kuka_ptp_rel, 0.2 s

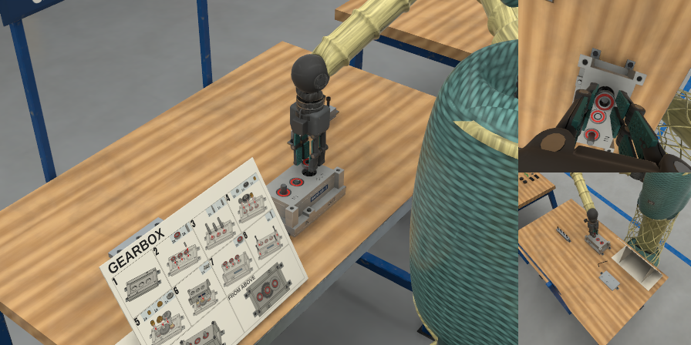R joints 115 58 43 125 86 62 -19, 574 -292 116, 0 0 -100, -99 14 0, 32. Torso joints 809. Base. Camera -146 1079 1242, 43 -68 -60, -85 -52 -2

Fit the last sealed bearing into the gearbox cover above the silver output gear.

PTP_REL {A1 -0.25, A2 -0.06, A3 -0.12, A4 -0.15, A5 -0.22, A6 -0.25, A7 0.00}
GRIP(22.6)
